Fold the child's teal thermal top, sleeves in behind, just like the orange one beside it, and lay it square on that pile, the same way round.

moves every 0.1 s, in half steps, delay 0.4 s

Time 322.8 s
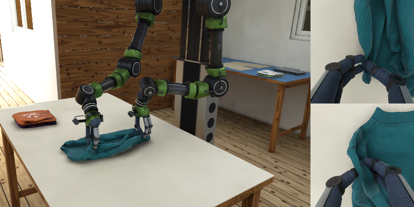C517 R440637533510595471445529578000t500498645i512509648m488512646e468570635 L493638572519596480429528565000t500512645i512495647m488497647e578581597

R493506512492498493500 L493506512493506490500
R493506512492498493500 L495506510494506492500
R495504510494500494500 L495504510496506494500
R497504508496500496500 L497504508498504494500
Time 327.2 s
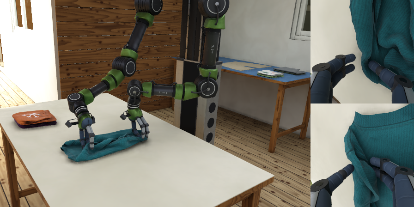C517 R434642540526585454450553569032t500475645i512524647m488524647e462569639 L489643578535585460446553566026t500522645i512478646m488478647e565582594

R496498506 L500498502t500504501
R496498506 Lt500504501
R496496506 L500498502
R496496506 L500496504500500502500
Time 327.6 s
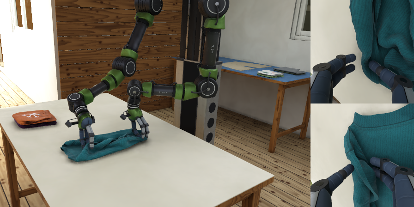C517 R433642541526585454450553569032t500475645i512524647m488524647e462570640 L489643578535585460446553566026t500522645i512479646m488479647e565582594

R497494508502500502500 L500494504502500504500
R497492508502500504500 L500492504504498506500
R497490508504500506500 L498490504504498506500
R495486508504500506500 L496486504506498508500t500501500
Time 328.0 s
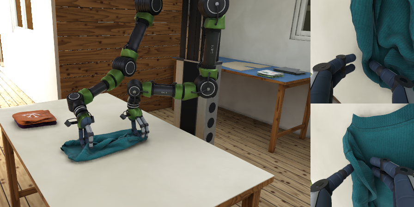C517 R432642542526585454450553569032t500475645i512524647m488524647e461570640 L489643578535585460446553566027t500523646i512479646m488479647e565582594

R495484510506500504500 L496482506506498508500t500499500
R493480510504500504500 L496478506506498508500t500498500
R491478511504500504500 L496476506506498508500t500497500
R491478513504500506500 L498476504506496508500
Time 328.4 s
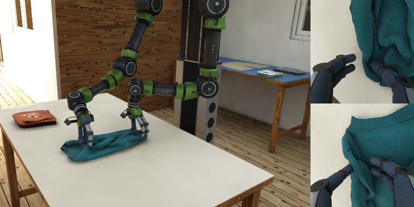C517 R431640543524586455449550570032t500475645i512524647m488524647e462571641 L489642579533587463444549567029t500525646i512479646m488479647e567582594

R491478515506500506500 L500476504506496508500
R491476515506504504500 L502474502507494510500
R487472515508508505500 L504472498509492511500
R485470517510510505500 L506470494509488513500
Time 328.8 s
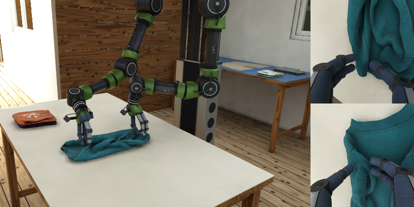C517 R430638544522588457448548571032t500475645i512524647m488524647e463571643 L488638579529589466441545568027t500523646i512479646m488479647e568582594

R483468521512512505500 L509466489509486513500
R482464525512514505500 L513464483509486513500
R480462525512514505500 L515462479509486513500
R478462527512514505500 L518460475509484513500
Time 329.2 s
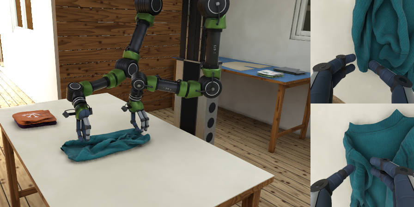C517 R428634547518590461449543574032t500475645i512524647m488524647e465573645 L488634579525593472436538567026t500522646i512479646m488479647e570582594

R478462527512514505500 L520460473509484513500
R476462530512514505500 L520462471509484515500
R476464530512514505500 L522466469509486515500
R476468530512514505500 L522470469509484513500
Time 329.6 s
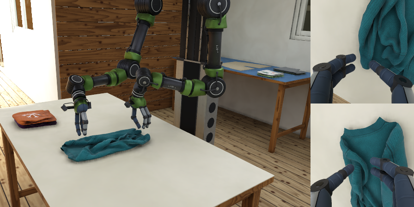C517 R424627551512594467454535582032t500475645i512524647m488524647e467575648 L490628576519596480427528563026t500522646i512479646m488479647e575581596

R476472530512516505500 L522474467507484512500
R478474529512520503500 L520478467507482510500
R478478527510524501500 L520482465504480508500
R480478527508526501500 L518484461502480506500
